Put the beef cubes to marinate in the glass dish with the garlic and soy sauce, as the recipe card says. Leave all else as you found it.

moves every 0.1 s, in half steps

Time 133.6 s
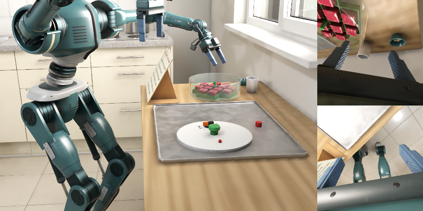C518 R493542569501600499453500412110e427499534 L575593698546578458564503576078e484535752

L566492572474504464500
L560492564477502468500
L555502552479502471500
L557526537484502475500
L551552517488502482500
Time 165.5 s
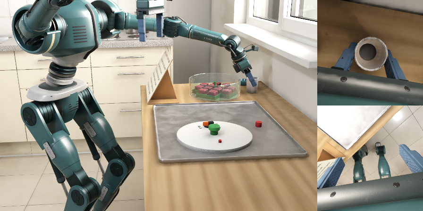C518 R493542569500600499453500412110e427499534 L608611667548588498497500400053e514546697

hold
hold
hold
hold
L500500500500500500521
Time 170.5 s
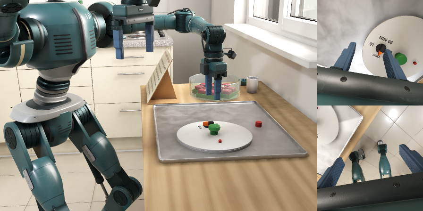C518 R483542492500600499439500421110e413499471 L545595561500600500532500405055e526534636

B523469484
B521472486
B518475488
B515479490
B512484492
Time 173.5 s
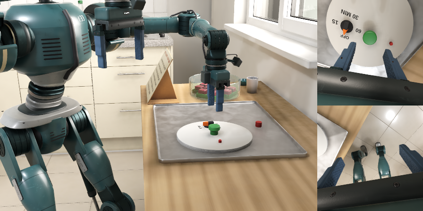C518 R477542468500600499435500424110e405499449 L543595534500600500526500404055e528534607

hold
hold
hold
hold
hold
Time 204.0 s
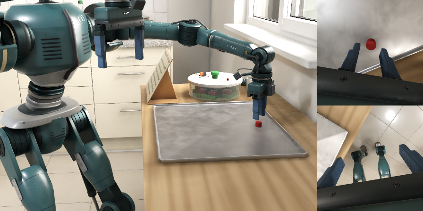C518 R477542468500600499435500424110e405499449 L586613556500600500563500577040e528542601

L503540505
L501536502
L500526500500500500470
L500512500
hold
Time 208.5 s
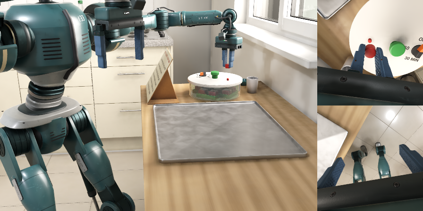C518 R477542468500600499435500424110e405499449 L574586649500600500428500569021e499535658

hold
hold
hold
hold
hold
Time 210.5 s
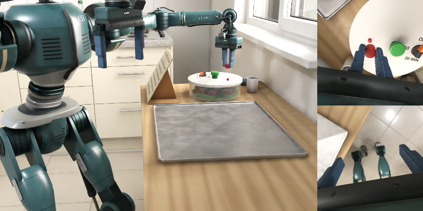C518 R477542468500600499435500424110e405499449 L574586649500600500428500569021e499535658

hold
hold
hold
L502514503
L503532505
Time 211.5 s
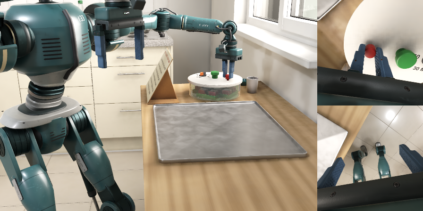C518 R477542468500600499435500424110e405499449 L574599650500600500428500569021e500535657

L500516500
hold
hold
hold
hold
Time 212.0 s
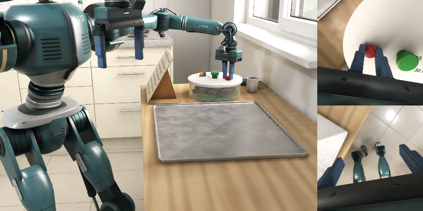C518 R477542468500600499435500424110e405499449 L574600650500600500428500569021e500535657

L501514502
L501522502
L499530503
L499538503
L499536503501500502500
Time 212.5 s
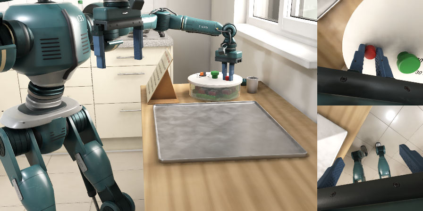C518 R476542468501600499435500424110e405499449 L574602650501600500427501569021e501535657

hold
hold
hold
L501528502
L501522502
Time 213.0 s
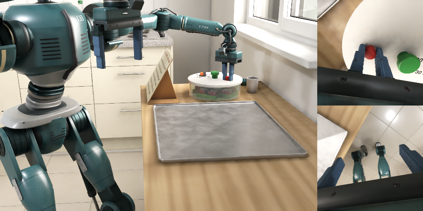C518 R476542468501600499435500424110e405499449 L574602650500600500427500569021e501535657

L501514502
L501508502
L501502502
L501498502
L501496502
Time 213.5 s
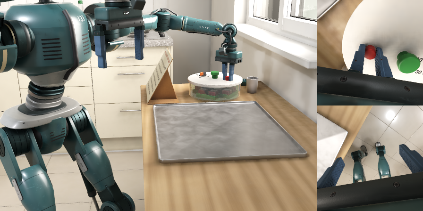C518 R477542468500600499435500424110e405500449 L574602650500600500428500569020e501535657

hold
hold
hold
hold
hold
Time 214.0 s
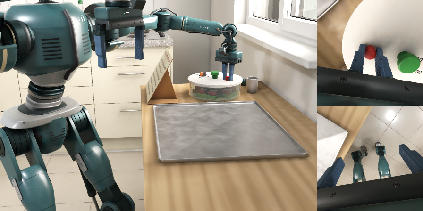C518 R477541468500600499435500424110e405499449 L574602650500600500428500569020e501535657

hold
hold
hold
hold
hold
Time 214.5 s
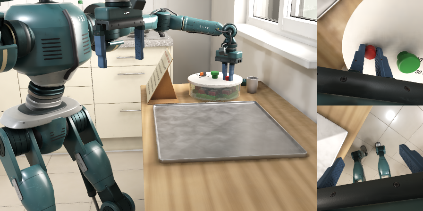C518 R477542468500600499435500424110e405499449 L574602650500600500428500569020e501535657

hold
hold
hold
hold
hold
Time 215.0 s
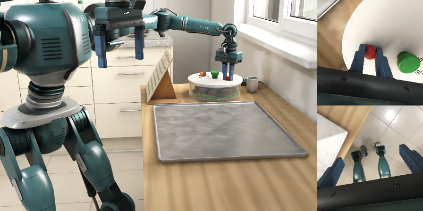C518 R477542468500600499435500424110e405499449 L574602650500600500428500569020e501535657

hold
hold
hold
hold
hold
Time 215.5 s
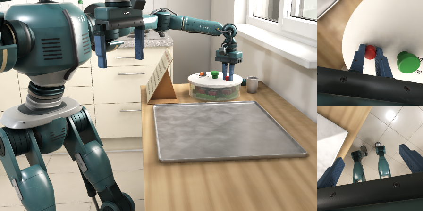C518 R477542468500600499435500424110e405499449 L574602650500600500428500569020e501535657

hold
hold
hold
hold
hold
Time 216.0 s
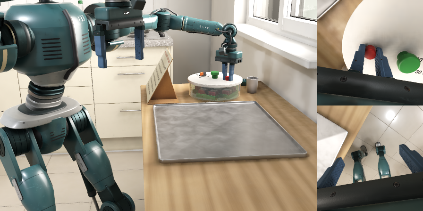C518 R477542468500600499435500424110e405499449 L574602650500600500428500569020e501535657

hold
hold
hold
hold
hold
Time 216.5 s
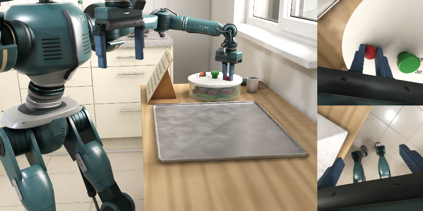C518 R477542468500600499435500424110e405499449 L574602650500600500428500569020e501535657

hold
L500500500500500500500
hold
hold
hold
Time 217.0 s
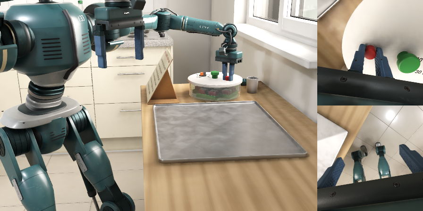C518 R477542468500600499435500424110e405499449 L574602650500600501427499569020e501535657

hold
L500500500500500500514
hold
hold
hold
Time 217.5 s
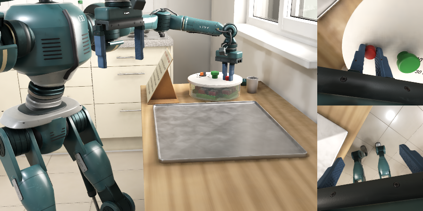C518 R477542468500600499435500424110e405499449 L574602650500600501427499569020e501535657

hold
hold
hold
hold
L500490500
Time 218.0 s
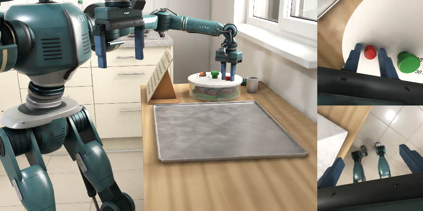C518 R477542468500600499435500424110e405499449 L574602650500600501428499569034e501535657

L501472502499500498500
L490454511499498498500
L469444525
L446454545500496500497
L427478559500494500500
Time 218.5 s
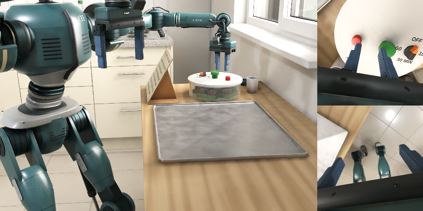C518 R477542468500600499435500424110e405499449 L567591657501600500426500567031e494534662

L416496569500492500500e417500549
L414500570498492501500e417504542
L428500558e430504528
L448502541501496502500e453500519
L472502523e472500508
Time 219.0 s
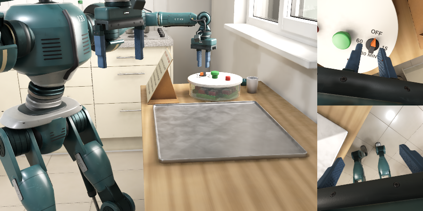C518 R477541468500600499435500424110e405499449 L549591671500600500422500563031e474534672

L489500509
hold
L500500500
hold
hold
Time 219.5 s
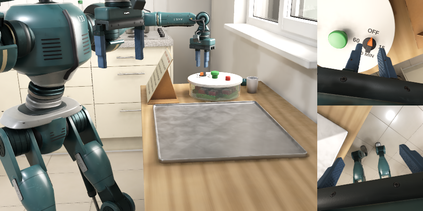C518 R477542468500600499435500424110e405500449 L548591672500600501422500563031e473534672

hold
hold
L502508503500504500500
L506518506500508500500
L507532507500510500500
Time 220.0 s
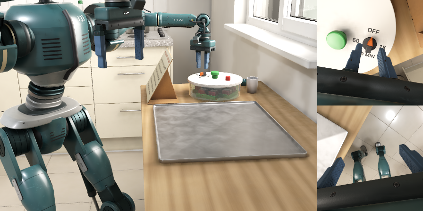C518 R477542468500600499435500424110e405500449 L549593673500600500425500566031e474535672

L506542506500508500500
L505538504
L501526502499502498500
L500512500
hold
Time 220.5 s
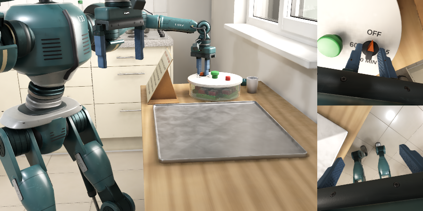C518 R477542468500600499435500424110e405500449 L549600673500600500427500568031e475535672

hold
L500500500500500500476
hold
hold
hold
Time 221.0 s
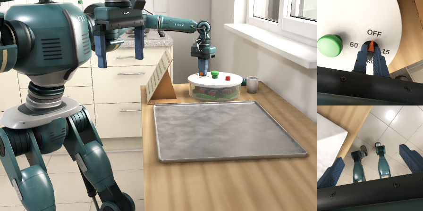C518 R477542468500600499435500424110e405500449 L549600673500600500427500568012e475535672

hold
hold
L500500500500502500496
L500500500500510500500
L500500500500522500500
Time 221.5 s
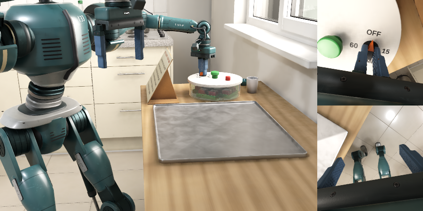C518 R477542468500600499435500424110e405500449 L549600673500600500429500570012e475535672

L500500500500540500500e497506499
L500500500500558500500
L500500500500570500500
L500500500500574500500
L500500500500576500500e497502499
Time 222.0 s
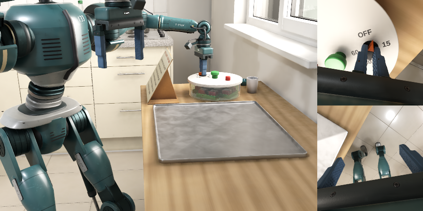C518 R477542468500600499435500424110e405500449 L549600673500600500479500598012e475535671

L500500500502576499500
L500500500502576499500
L500500500500576500500e497502499
L500500500500576500500
L500500500499576498500
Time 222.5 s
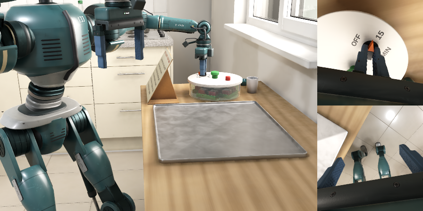C518 R477542468500600499435500424110e405500449 L549600673500600500547500588012e475536671

L500500500499576498500e497504499
L500500500499576498500
L500500500499576498500
L501500502500576500500
L501500502500576500500e497506499
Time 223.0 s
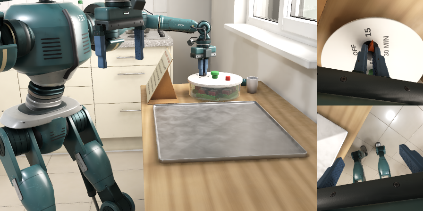C518 R477542468500600499435500424110e405499449 L549600673500600500589500545012e475535671

L501500502500576500500
L501500502499576498500
L501500502501576497500
L501500502501576497500e498500501
L501500502502576499500
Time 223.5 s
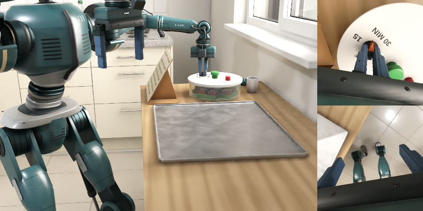C518 R477542468500600499435500424110e405500449 L549600673500600500597500478012e475536671

L501500502500572500500
L501500502502568499500e497506499
L501500502502550499500
L501500502500532500500
L501500502499516498500
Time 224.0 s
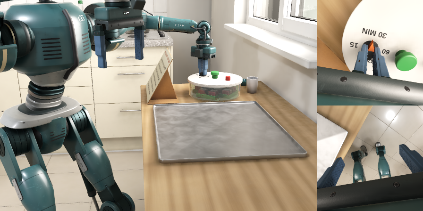C518 R477542468500600499435500424110e405499449 L549600673499600500573500431012e475536671

hold
hold
hold
hold
hold
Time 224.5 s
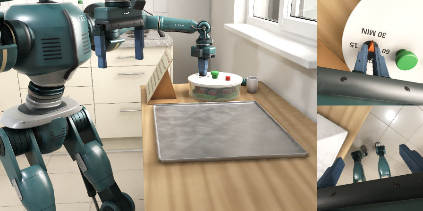C518 R477542468500600499435500424110e405499449 L549600673500600500572500431012e475536671

hold
hold
hold
hold
hold
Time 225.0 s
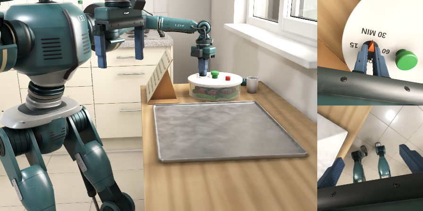C518 R477542468500600499435500424110e405499449 L549600673500600500572500431012e475536671

L501500502502500499518
hold
hold
hold
hold
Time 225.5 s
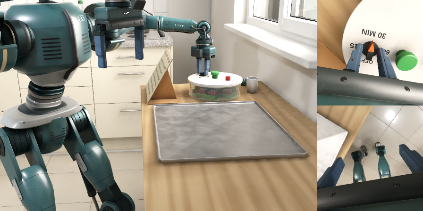C518 R477542468500600499435500424110e405499449 L549600673500600501572500430030e475536672

hold
L500492500
L500480500
L499456498500498500500
L495430496498496501500
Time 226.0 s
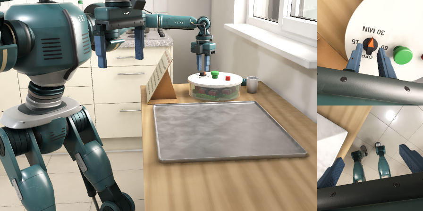C518 R477542468500600499435500424110e405499449 L549594673500600500573500431030e474535672

L485416488498490501530e484492505
L468416476500480500500e473496510
L455422467500472500500
L451430465500468500500e462478508
L456446469501470502500e466464506
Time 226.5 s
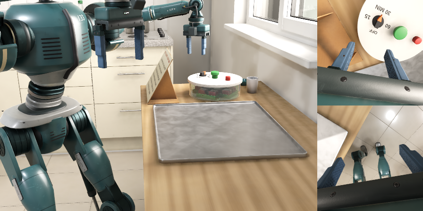C518 R477542468500600499435500424110e405499449 L541575667501600500584500446060e467532674

L468464476499478503500e475458502
L483480485498488501500e486470500
L493492493
L499498498
hold
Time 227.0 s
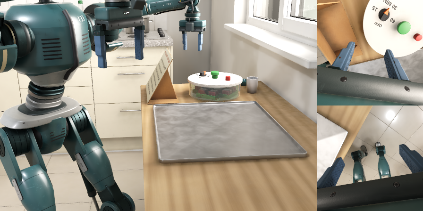C518 R477542468500600499435500424110e405500449 L536569663500600500589500455060e463526674

hold
hold
hold
hold
hold
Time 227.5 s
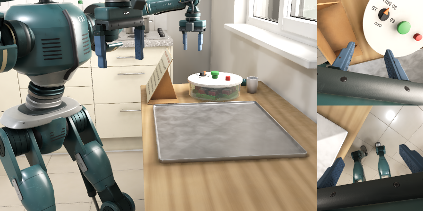C518 R477542468500600499435500424110e405500449 L536569663500600500589500455060e463526674

hold
hold
hold
hold
hold
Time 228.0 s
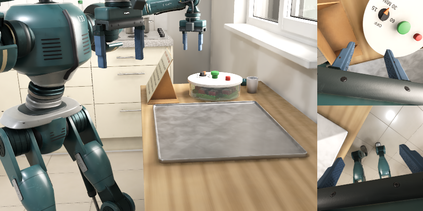C518 R477542468500600499435500424110e405500449 L536569663500600500589500455060e463526674

hold
hold
hold
hold
hold
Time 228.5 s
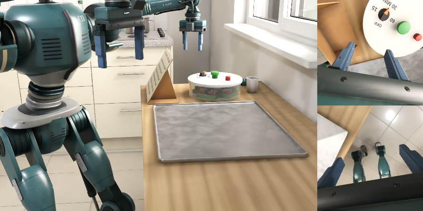C518 R477542468500600499435500424110e405500449 L536569663500600500589500455060e463526674

hold
hold
hold
hold
hold
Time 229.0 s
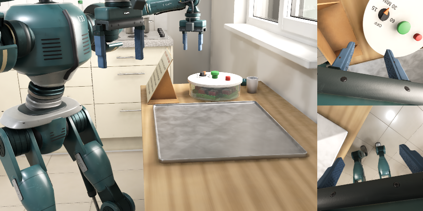C518 R477542468500600499435500424110e405500449 L536569663500600500589500455060e463526674

hold
hold
hold
hold
hold
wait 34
done
